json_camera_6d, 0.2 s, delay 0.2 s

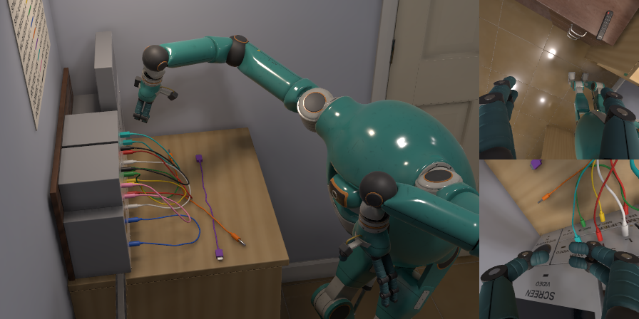R -283 -143 2036, -22 57 79, -26 75 -62, 26, tips 0 -22 129, 12 21 131, -12 21 131. L 269 249 1441, 1 81 58, -53 -49 69, 126, tips 0 75 145, 12 -74 147, -12 -74 147. Base. Camera 1305, -1 -81 -58
{"right": {"position": [-0.283, -0.143, 2.036], "rotation": [0.940, 0.340, 0.019, -0.257, 0.745, -0.615], "gripper": 0.026, "thumb": [0.000, -0.022, 0.129], "index": [0.012, 0.021, 0.131], "middle": [-0.012, 0.021, 0.131]}, "left": {"position": [0.269, 0.249, 1.441], "rotation": [-0.847, 0.315, -0.428, -0.532, -0.489, 0.691], "gripper": 0.126, "thumb": [0.000, 0.075, 0.145], "index": [0.012, -0.074, 0.147], "middle": [-0.012, -0.074, 0.147]}, "base": [0.000, 0.000, 0.000]}

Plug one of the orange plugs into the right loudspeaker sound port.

{"right": {"position": [-0.259, -0.115, 2.118], "rotation": [0.731, 0.601, -0.323, -0.660, 0.500, -0.561], "gripper": 0.027, "thumb": [0.000, -0.022, 0.129], "index": [0.012, 0.021, 0.131], "middle": [-0.012, 0.021, 0.131]}, "left": {"position": [0.269, 0.249, 1.441], "rotation": [-0.847, 0.315, -0.428, -0.532, -0.489, 0.692], "gripper": 0.126, "thumb": [0.000, 0.075, 0.145], "index": [0.012, -0.074, 0.147], "middle": [-0.012, -0.074, 0.147]}, "base": [0.000, 0.000, 0.000]}
